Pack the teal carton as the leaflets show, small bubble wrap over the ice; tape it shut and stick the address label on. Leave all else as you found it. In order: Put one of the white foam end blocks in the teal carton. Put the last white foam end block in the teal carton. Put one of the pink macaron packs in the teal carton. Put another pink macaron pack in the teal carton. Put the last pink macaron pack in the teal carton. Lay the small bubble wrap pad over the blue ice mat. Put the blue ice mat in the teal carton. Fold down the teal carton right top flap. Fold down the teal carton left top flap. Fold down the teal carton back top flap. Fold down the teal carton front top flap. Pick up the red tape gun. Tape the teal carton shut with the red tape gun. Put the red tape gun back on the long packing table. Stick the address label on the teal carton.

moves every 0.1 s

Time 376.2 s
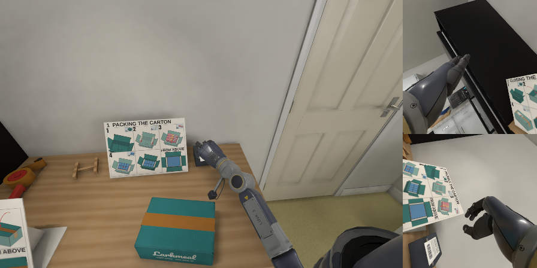C536 R502621385485549586428435524018t515530624i524563626m506563625r490540566l479539560e560635269 L342587247422550537545587479029t555396574i527357597m505347602r482355597l460377585e447638208 E480536

R513527509486516519500
R513530508487517519500
R512528507488515517500
R509521505491511512500
R508513504494508508500
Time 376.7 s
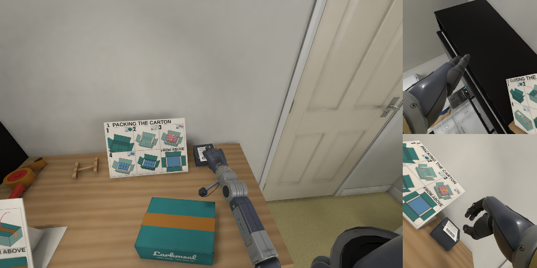C536 R509637390488565575464427557018t515530624i524563626m506563625r490540566l479539560e547638265 L342587247422550537545587479029t555396574i527357597m505347602r482355597l460377585e447638208 E480536

R506511502495506507500
R506511502496506507500
R506512503496506507500
R506512503495507507500
R506512502495507507500
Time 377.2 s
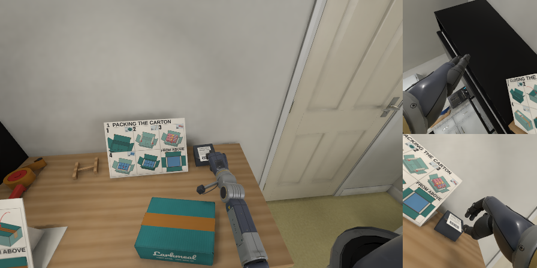C536 R512644392488570570482429568018t515530624i524563626m506563625r490540566l479539560e536637263 L342587247422550537545587479029t555396574i527357597m505347602r482355597l460377585e447638208 E480536

R503509500496504504500
hold
hold
hold
hold
